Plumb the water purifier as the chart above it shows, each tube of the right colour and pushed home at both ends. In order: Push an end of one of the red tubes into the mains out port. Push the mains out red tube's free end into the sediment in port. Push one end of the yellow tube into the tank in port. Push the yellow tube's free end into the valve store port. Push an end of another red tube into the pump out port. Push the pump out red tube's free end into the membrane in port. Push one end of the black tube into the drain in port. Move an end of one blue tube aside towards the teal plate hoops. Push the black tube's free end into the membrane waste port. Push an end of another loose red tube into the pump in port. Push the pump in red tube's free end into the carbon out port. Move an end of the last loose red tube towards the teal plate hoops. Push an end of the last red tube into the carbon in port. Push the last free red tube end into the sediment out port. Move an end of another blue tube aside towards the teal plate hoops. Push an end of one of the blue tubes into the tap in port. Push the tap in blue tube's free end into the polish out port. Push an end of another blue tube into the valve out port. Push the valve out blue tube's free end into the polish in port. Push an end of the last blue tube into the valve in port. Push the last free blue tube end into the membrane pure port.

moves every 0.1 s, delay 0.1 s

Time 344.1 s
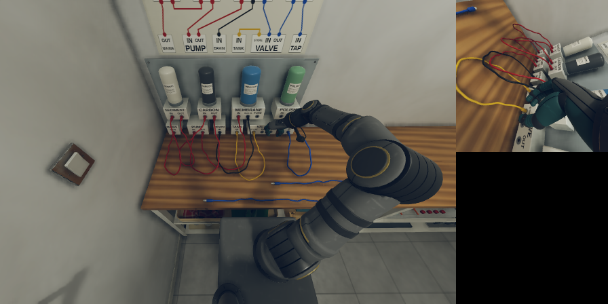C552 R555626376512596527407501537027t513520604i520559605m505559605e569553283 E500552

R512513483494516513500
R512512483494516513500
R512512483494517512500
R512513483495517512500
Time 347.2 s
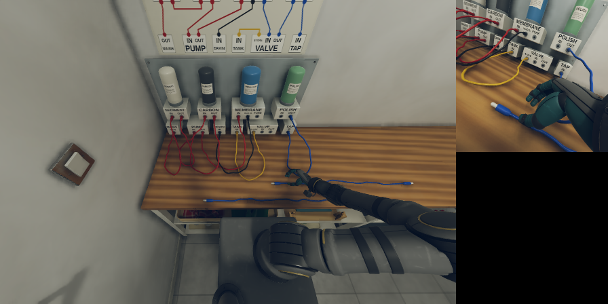C552 R577666339453587516497480598027t513520604i520559605m505559605e595570259 E500552

R482510499500499500500t501509498i500497499m500496499
R476514499t500502500i500499500m500498500
R476516499t501509498i500496500m500496499
R483516499500499500500t501517494i499492498m500492497
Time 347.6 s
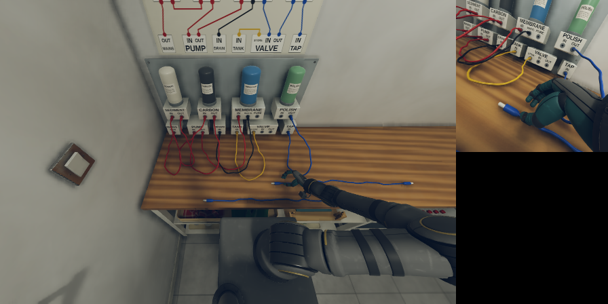C552 R572669339453587516497480598019t513525604i520557605m505556605e597574258 E500552

R491515500t499500500i501500500m500499500
R497510500t499492502i501503501m500503501
Rt499487503m500505502
Rt499490502m500503501
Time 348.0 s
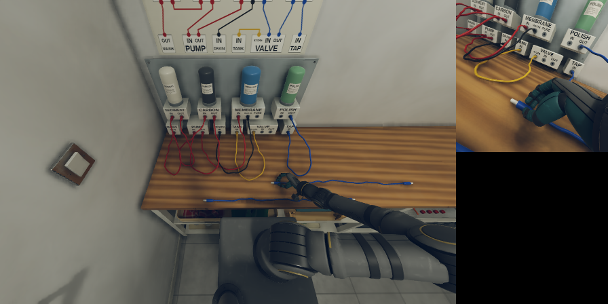C552 R567674338452587516496480598013t514529603i520555605m505555604e601581256 E500552

Rm500501501
Rt498491502
Rt499497502i500496500m500497500
Rt499500502i500494500m500494500
Rt499501501i500494500
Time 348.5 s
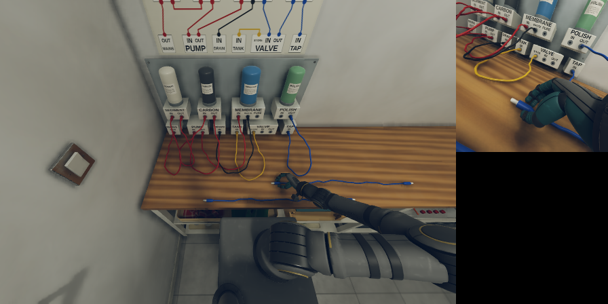C552 R567674338452587515496480598017t514526604i520556606m505556606e601581256 E500552

Rt499503501i500494500m500494500
Rt499500500i499498499m500498499
Rt500508497i499495498m500495497
Rt500516494i498492497m500492496
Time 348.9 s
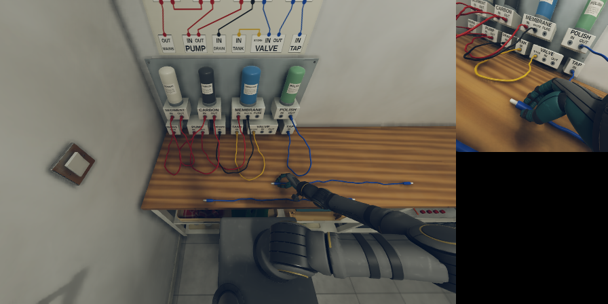C552 R567674338453587515496480598011t514528605i521551606m505552606e601580256 E500552

Rt501521491i498489496m500490495
Rt501519492
Rt501519492i498489496m499490495
hold
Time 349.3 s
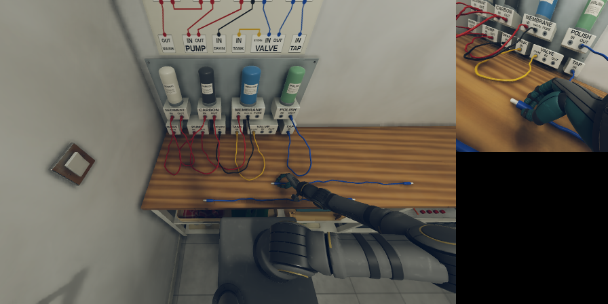C552 R567675338452587515496480598009t514530604i520550605m506551605e601581256 E500552

hold
R500491504500501500500
R501479509500502500500
R502467519499506501500t501516494i498491497m499491497
R503461528499511501500t500513495i499493497m500493497
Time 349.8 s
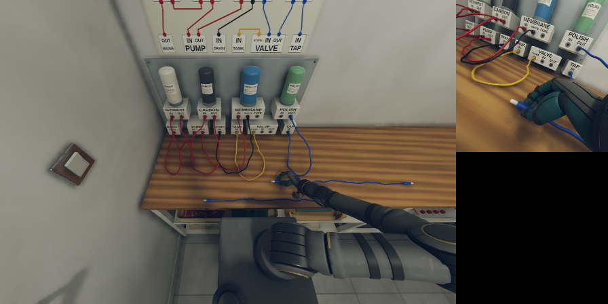C552 R567670340453587516498480598008t514530604i520550605m505551605e600578256 E500552

R504457535498515501500
R505454539498517501500t500514495m500492497
R505453541498518501500t501517493i498492497m499491496
R505453541499518502500t501519492i498491497m499490495e506509495
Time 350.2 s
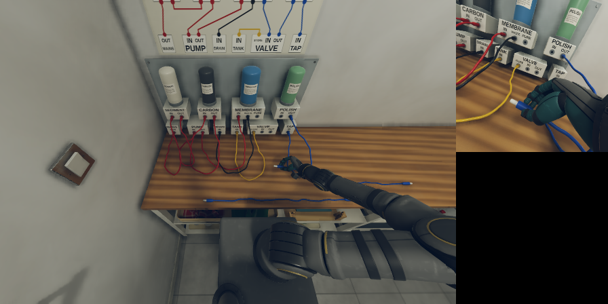C552 R569654353455587522516483597009t514529604i521550605m506551605e595570257 E500552

R506454540499518502500t502520492e509513499
R507454540499518502500
R505455539499519501500
R503458538498520501500
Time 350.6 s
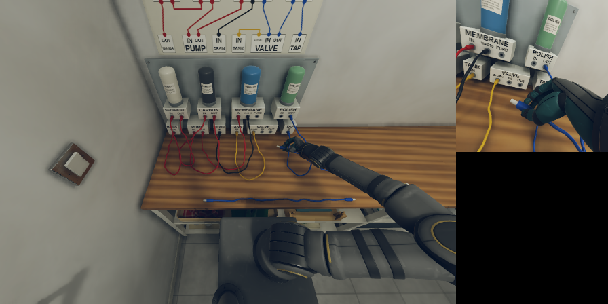C552 R571637369459586531539486591008t514530604i521550605m505551605e596571258 E500552

R502466532498521502500
R501474527499521502500e489488524
R499482521500521502500e489490523
R498486518500521502500e488490523
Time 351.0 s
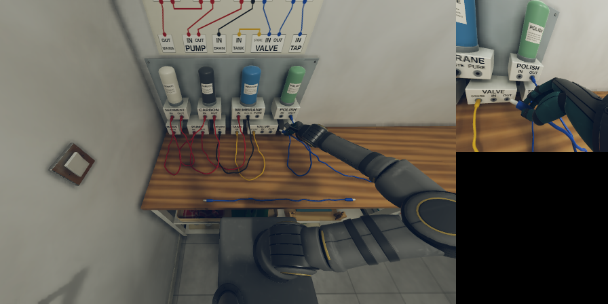C552 R572625380467586538562489578008t514530604i521550605m505551605e592566267 E500552

R497490515499521502500t501516494i498492498m500491496e486490523
R496494513499522502500t501513495i498494498m500493497e486491523
R496496511499522503500
R495498509500521503500t501515495i499493498m499492497
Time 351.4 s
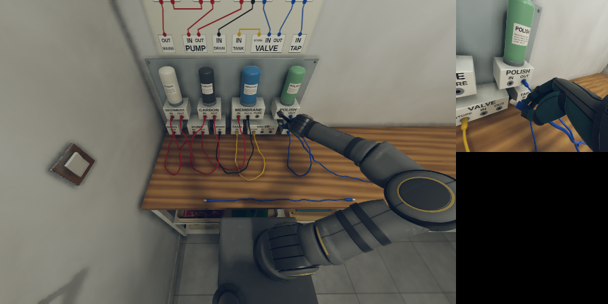C552 R571621386476586546581492558009t514529604i520550605m506551605e587563275 E500552

R495500508500521503500t501514495
R495501508499521502500
R495503508499521502500
R495506509499521503500
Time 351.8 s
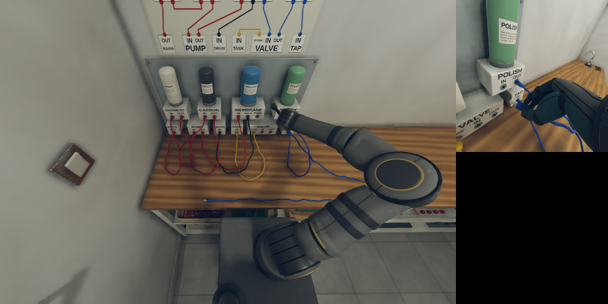C552 R569621389486585550594496533009t513530604i521550606m505552606e582561284 E500552

R495512509499522503500
R495520510499520503500
R496536509500514501500e495521532
R498550508500508500500e500526529
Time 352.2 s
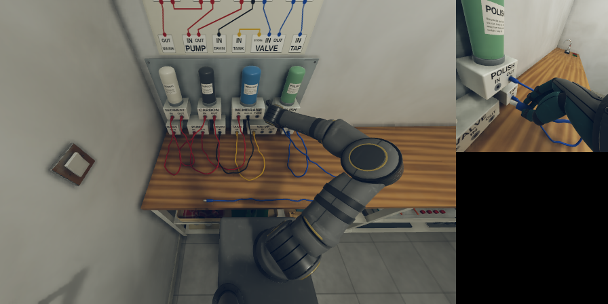C552 R568627393496585552600500507009t513530604i521549606m505552606e577564295 E500552

R499559507500503500500e503529526
R500559508e502530524
R500552511t502514495i498493497m499491495
R500543516t503516494i498492497m499490495
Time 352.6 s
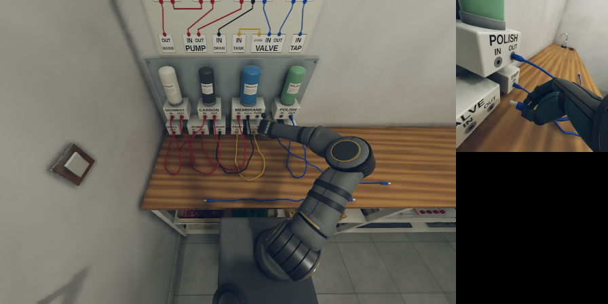C552 R567648396499585552600500503009t513530604i521549606m505552606e577575306 E500552

R500531520t503519493i498491497m500489495
R500522522t503520492i498491497m500489495
R500515522i498491496
R500511519
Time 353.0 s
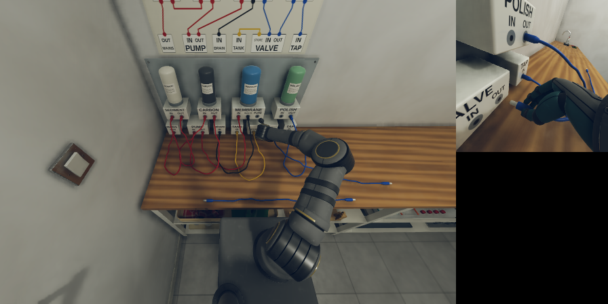C552 R567659403499585552600500503008t514530604i520549605m505551606e575584313 E500552

R500506512t502513495i499494497m499492496
Ri499494498
Rm500492496
hold
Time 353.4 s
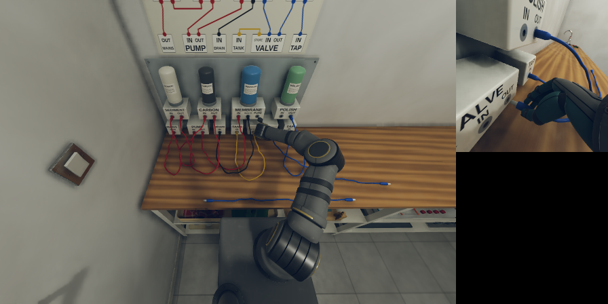C552 R567662407499585552600500503008t514530604i520550605m504551605e573589316 E500552

hold
hold
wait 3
R500500500502500500500
R500500501504500500500
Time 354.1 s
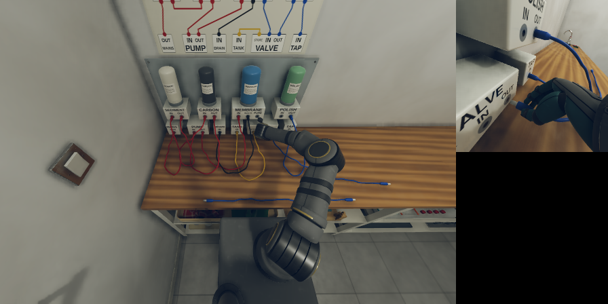C552 R567662407499585552600500503008t514530604i520550605m505552605e573589316 E500552

R499500501505500500500
R499499501505500500500
R499499503
R500499505
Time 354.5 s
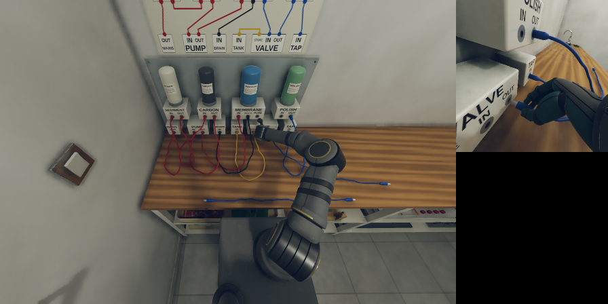C552 R567662408498582557600500503008t514530604i520550605m505552605e573588316 E500552

R500500505
R501500504
R501500503
hold
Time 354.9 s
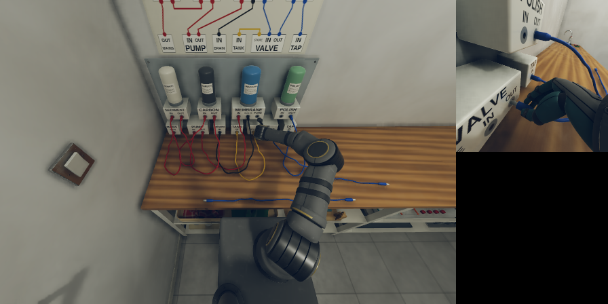C552 R567662409499582558600500503008t514530604i520550605m505551605e572589317 E500552

hold
hold
hold
hold
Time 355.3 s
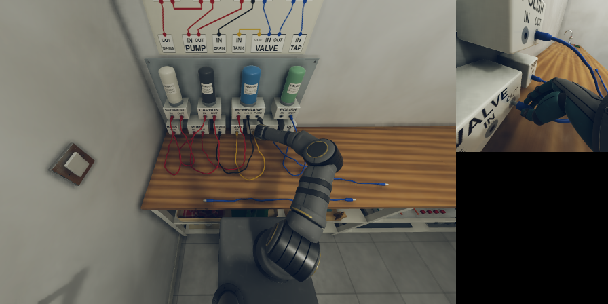C552 R567662410499582558600500503008t514530604i520550605m505551605e572589317 E500552

R500500502t501515494i498492497m499491496
R500500504t501517493
R499500506m499490495
R499500506t502520492i498490497m500489495
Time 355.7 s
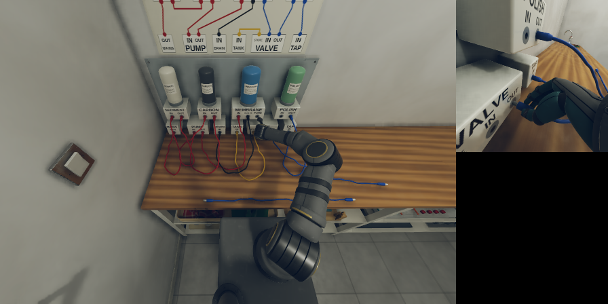C552 R567662410499582558600500503008t513530604i520550605m505551605e572590317 E500552

R499500506t503522490i498489496m500487494
R499501506t504525488i498488495m500486493
hold
hold
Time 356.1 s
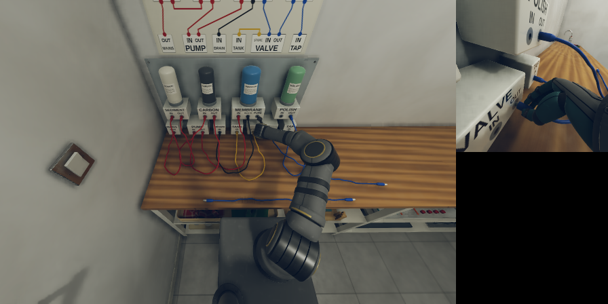C552 R567662412499582558600500503007t513530604i519549605m505551605e571591318 E500552

hold
R500500501t502513495i499494498m500493497
R501500499t500499500i500499500m500499500
R501501496499500500500i500501500m500501500
R501502492498500500500t500499500i500502500m500502500
R500502488497501500500t500499500i500502500m500502500
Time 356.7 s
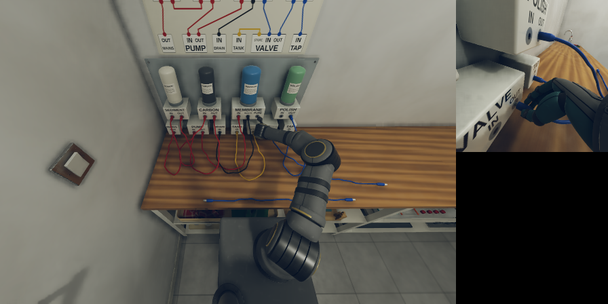C552 R567662411499582558600500503011t514528604i520550605m505552606e571590318 E500552

R500502487497501500500t499498500i500502500m500502500e506498496
R500502488497501500500t499497500i499503500m500503500
R501503489497501501500m500502500
hold
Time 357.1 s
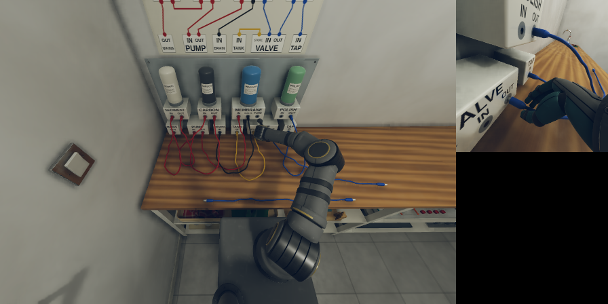C552 R567663407499584555600500502016t513526604i520554605m505555606e573589316 E500552

Rt500498500i501501500
R500500499
hold
Rt500499501
Rt500502501i500497500m500497500
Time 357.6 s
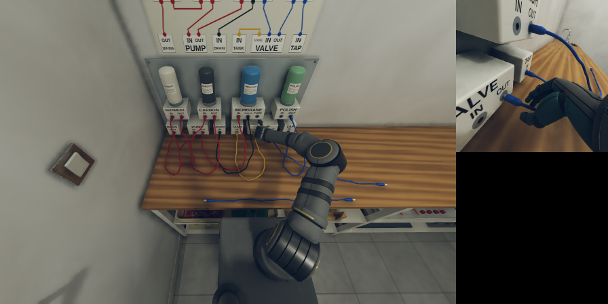C552 R567663405499585553600500501020t513524604i520556605m505556606e574589316 E500552

Rt500504500i500495500m500494500
Rt500506500i500495500
Rt500506500i500494500m500494500
hold
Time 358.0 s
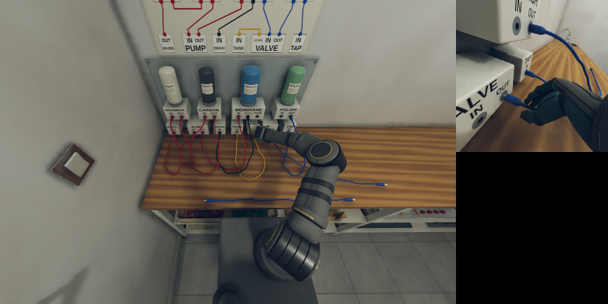C552 R567663405499585553600500501011t513528605i520551606m505551606e574589316 E500552

Rt501512496i499493498m500493497
R500500501t500502500i500498500m500499500
R500500504
R500499506i500498500
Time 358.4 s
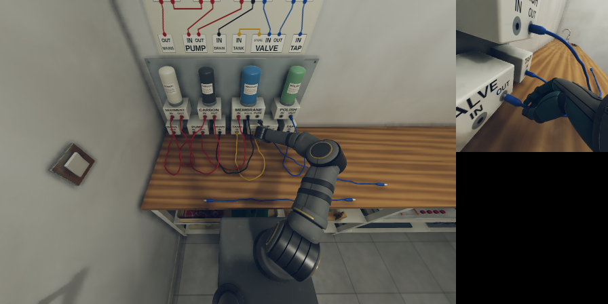C552 R567663405499585553600500501004t513532604i520548606m505547605e574589316 E500552

R499499509
R499500510i500498499
R498500512
R498500513t500501499
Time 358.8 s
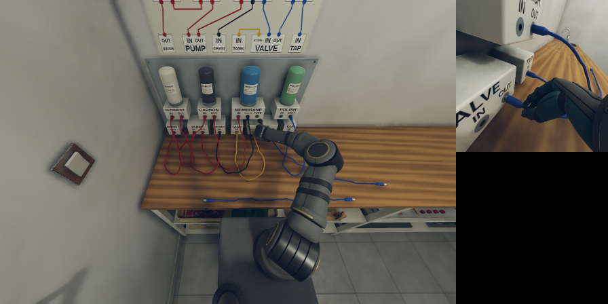C552 R567663407499585553600500501004t512530605i519546605m505548606e573590318 E500552

R497500513
R498501512t500502499i501500500
hold
Ri502501501
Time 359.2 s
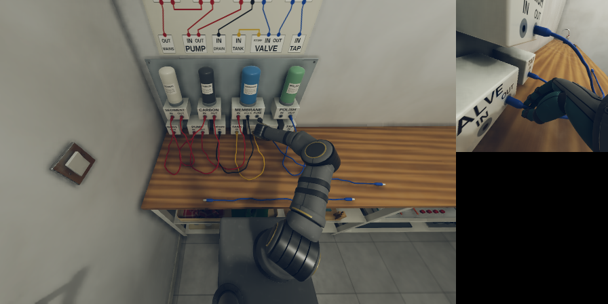C552 R567663409500585553600500500004t512530605i519545604m505548606e571591319 E500552

Rt501503499i502502501
hold
Rt501504499i503502501
Rt501500500i503507502m500503500
R498500505t501494500i504514502m500509500
R501500500t501490499i504519501m500511499
R502499499t501490500i504520501m500508500
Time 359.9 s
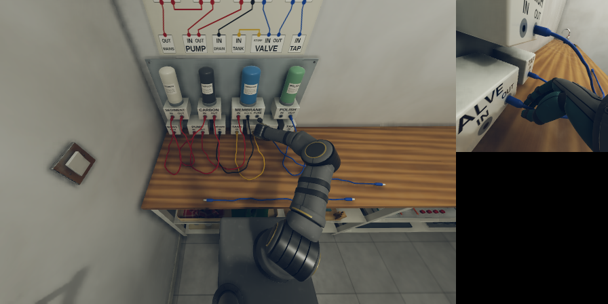C552 R567663409499585553600500501011t513528604i520549604m505553606e572591319 E500552

R503499497t500494500i502512500m500504500
R501490495i498499499
R501481493i497494500
R503470489498498499500
